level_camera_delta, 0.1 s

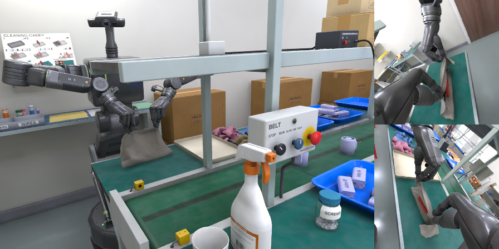R -277 321 1098, 2 100 0, 96 -2 -28, 0, tips 15 40 126, 24 49 125, 9 51 127, -10 43 56, -22 42 51. L -161 321 1172, -8 99 -14, 51 16 85, 0, tips 15 -39 125, 24 -47 125, 8 -49 126, -11 -43 56, -22 -42 51. Base. Camera 461, -1 27 96, 100 5 0

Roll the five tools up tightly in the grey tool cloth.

R496508506500499500500t502525491i497490495m497487493r499500501l501499501 L497508507498503501500t502478492i497508497m496511494r500500500l501501500 B500500500
